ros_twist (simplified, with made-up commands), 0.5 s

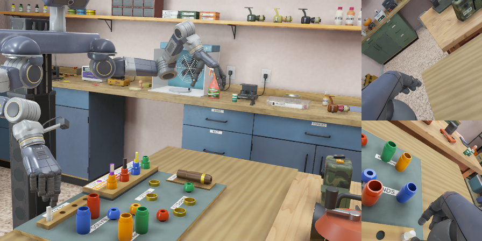R 485 -478 84, 0 0 -100, 95 -31 0, 12, tips 15 28 124, 15 66 126, 6 44 74, -10 40 66, -21 39 60. L 559 275 316, -1 0 -100, -99 -17 1, 96, tips 15 12 123, 21 -106 124, 4 -106 125, -13 -107 122, -28 -104 102. Base. Camera 1200 -1142 511, -46 86 -22, 88 48 6

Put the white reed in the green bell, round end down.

right_twist: {linear: {x: 0.000, y: 0.001, z: -0.046}, angular: {x: 0.00, y: 0.00, z: 0.03}}
right_gripper: {position: 0.005}
right_thumb: {thumb_x: 0.000, thumb_y: 0.010, thumb_z: 0.000}
right_index: {index_x: 0.003, index_y: -0.013, index_z: 0.000}
right_middle: {middle_x: 0.000, middle_y: 0.000, middle_z: 0.000}
right_ring: {ring_x: 0.000, ring_y: 0.000, ring_z: 0.000}
right_little: {little_x: 0.000, little_y: 0.000, little_z: 0.000}
left_twist: {linear: {x: 0.000, y: 0.000, z: 0.000}, angular: {x: 0.00, y: 0.00, z: 0.00}}
left_gripper: {position: 0.096}
left_thumb: {thumb_x: 0.000, thumb_y: 0.000, thumb_z: 0.000}
left_index: {index_x: 0.000, index_y: 0.000, index_z: 0.000}
left_middle: {middle_x: 0.000, middle_y: 0.000, middle_z: 0.000}
left_ring: {ring_x: 0.000, ring_y: 0.000, ring_z: 0.000}
left_little: {little_x: 0.000, little_y: 0.000, little_z: 0.000}
cmd_vel: {linear: {x: 0.000, y: 0.000}, angular: {z: 0.000}}
